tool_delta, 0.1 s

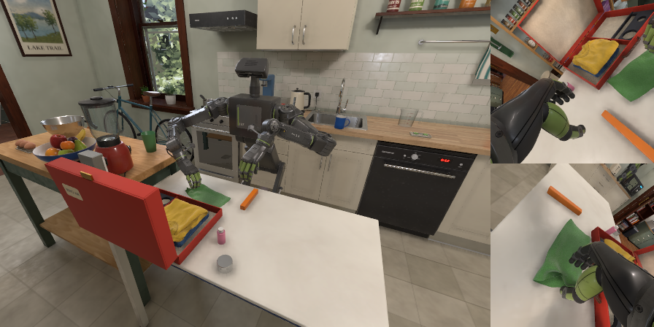R -271 623 997, 1 100 -3, 78 -3 -62, 51, tips 15 14 124, 21 80 126, 4 80 125, -13 81 122, -27 82 109. L 22 470 827, -1 100 0, 73 1 68, 60, tips 15 -9 124, 21 -84 125, 4 -84 126, -13 -84 122, -28 -87 109. Base. Camera 1469, 0 45 89, 100 -1 0

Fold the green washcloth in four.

R500498501500501500501t500500500i500500500m500500500r500500500l500500500 L500500500500500500501t500500500i500500500m500500500r500500500l500500500 B500500500
